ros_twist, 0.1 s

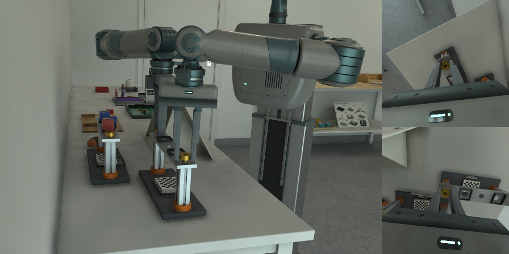R 560 -122 151, 0 0 -100, 60 80 -1, 27. L 709 79 153, 0 0 -100, 58 -81 0, 27. Base. Camera 1401 563 427, -80 -55 -24, -57 82 5

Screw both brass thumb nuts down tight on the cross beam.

right_twist: {linear: {x: 0.000, y: 0.000, z: 0.000}, angular: {x: 0.00, y: -0.01, z: -2.06}}
right_gripper: {position: 0.016}
left_twist: {linear: {x: 0.000, y: 0.000, z: 0.000}, angular: {x: 0.00, y: 0.00, z: -2.08}}
left_gripper: {position: 0.016}
cmd_vel: {linear: {x: 0.000, y: 0.000}, angular: {z: 0.00}}
